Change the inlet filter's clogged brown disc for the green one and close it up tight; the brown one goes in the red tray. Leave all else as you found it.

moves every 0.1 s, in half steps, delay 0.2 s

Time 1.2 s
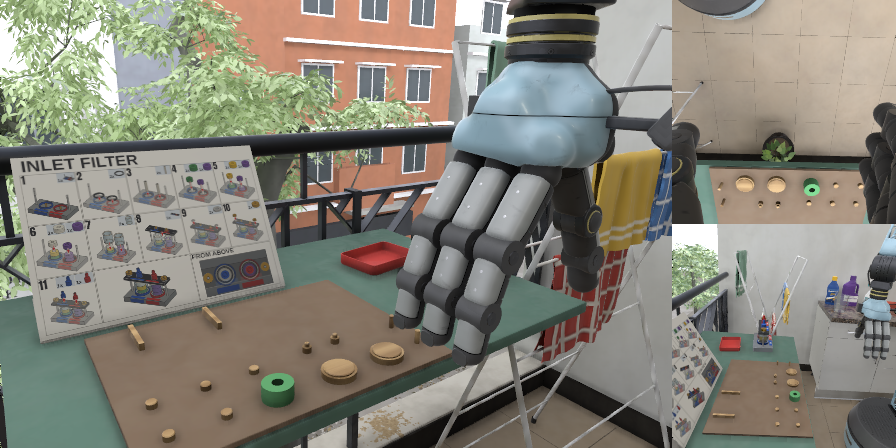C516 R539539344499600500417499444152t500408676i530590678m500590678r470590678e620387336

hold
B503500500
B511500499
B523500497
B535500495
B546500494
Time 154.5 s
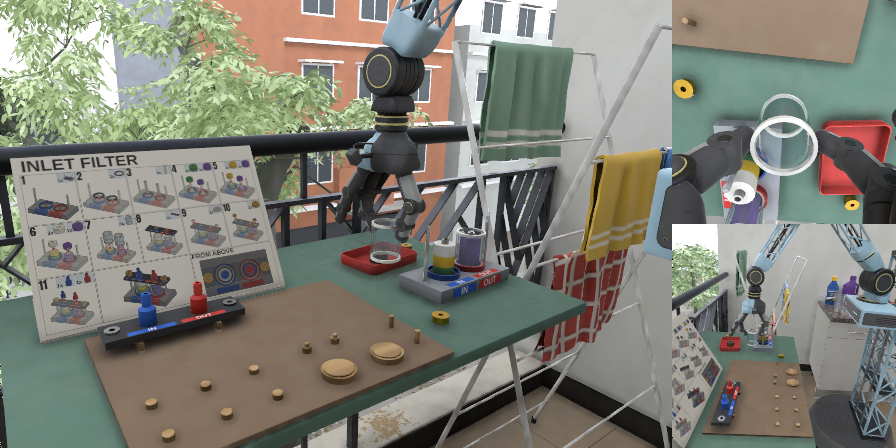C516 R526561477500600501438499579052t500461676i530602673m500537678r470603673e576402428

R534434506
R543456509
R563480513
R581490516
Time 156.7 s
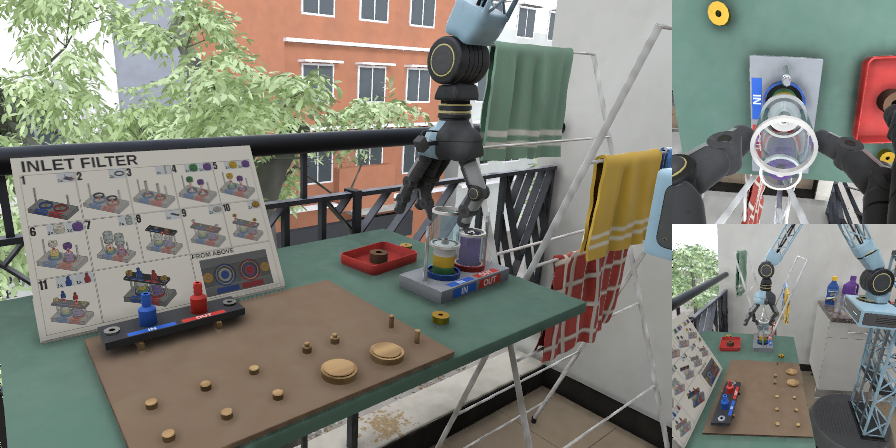C516 R555560483500600500438500579052t500461676i530598675m500537678r470598675e593394431

R500526500
hold
hold
hold
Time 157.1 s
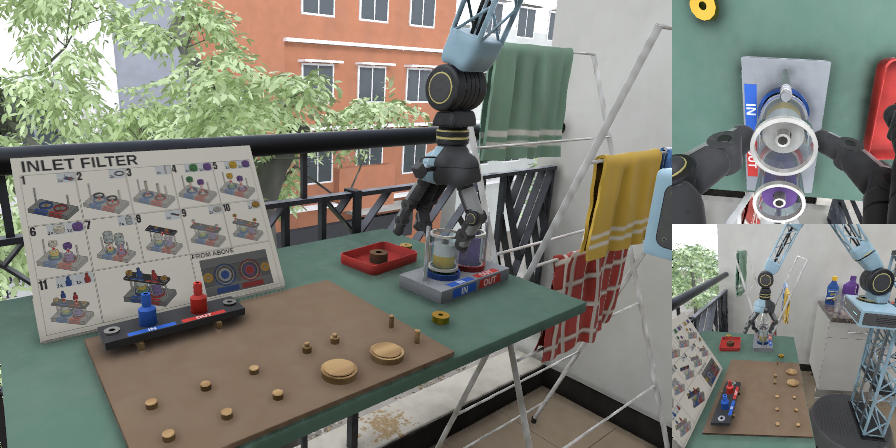C516 R555570483500600500438500579052t500461676i530598675m500537678r470598675e589400437

hold
R500502500
hold
R500504500
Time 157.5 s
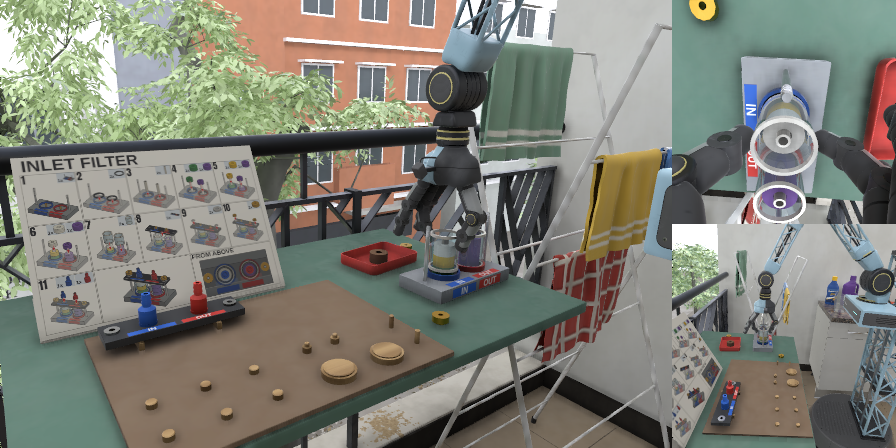C516 R555570483500600500438500579052t500461676i530598675m500537678r470598675e589400437

hold
R500504500
R500504500
R500508500
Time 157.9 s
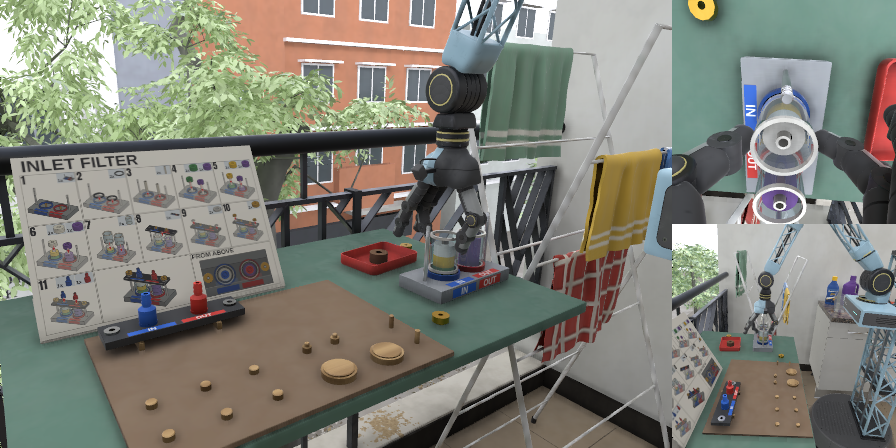C516 R555570483500600500438500579052t500461676i530598675m500537678r470598675e588400437

R500508500
R500508500
hold
hold
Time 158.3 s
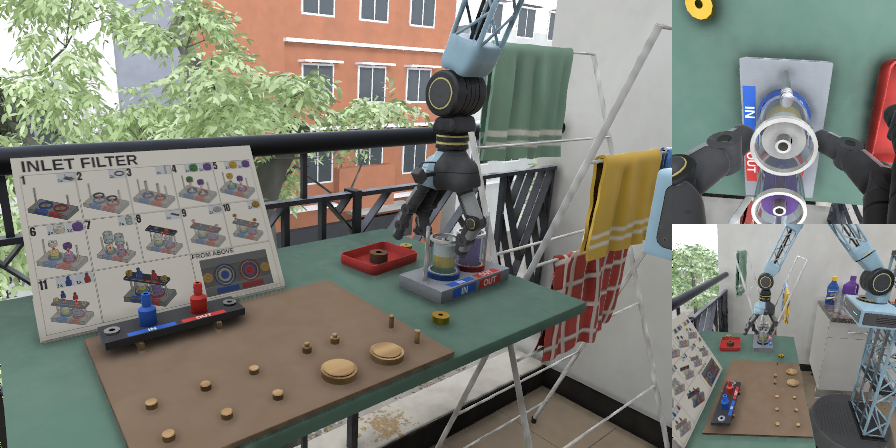C516 R555572483500600500438500579052t500461676i530598675m500537678r470598675e588401438

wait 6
Rt500511498m500488498r500499500
Rt500500502i500498500m500495501r500498500
Rt500477506i500496501m500520505r500496501
Rt500456503i500494502m500538504r500495502
Rt500451498i500495502m500546500r500495502
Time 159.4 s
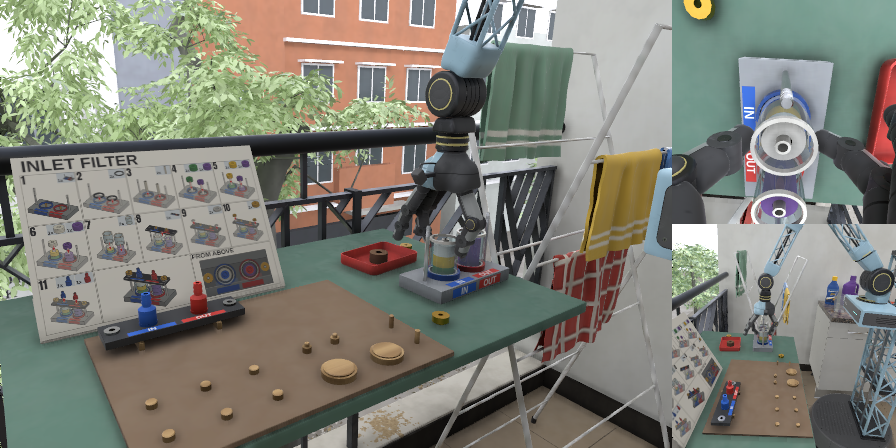C516 R555572483500600500438500579053t500461676i530598676m500537678r470597676e588401438

Rt500466496m500533496
Rt500481495m500518495
Rm500510497
hold
